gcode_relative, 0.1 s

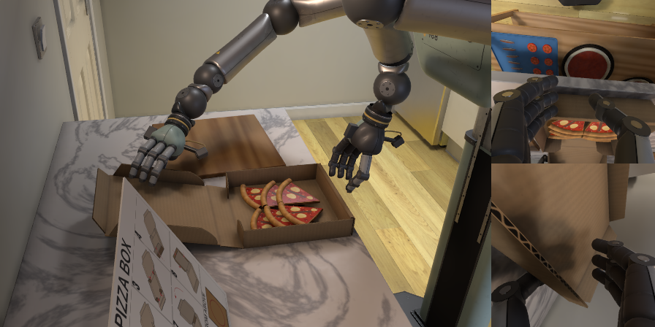R 763 -110 63, 59 67 -46, 7 52 85, 50, tips 0 -35 145, 23 33 146, 0 33 146, -23 33 147. L 314 -29 46, 32 -3 -95, 10 99 0, 40, tips 0 30 145, 23 -28 147, 0 -28 146, -23 -28 147. Base. Camera 828 839 667, -25 -82 -51, -96 29 1

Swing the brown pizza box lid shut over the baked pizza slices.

T1 G91 G1 X-4.0 Y1.9 Z9.2 A-1.2 B-2.5 C3.0 S49.9
T2 G91 G1 X2.8 Y-0.3 Z-3.7 A0.0 B0.0 C0.0 S40.2
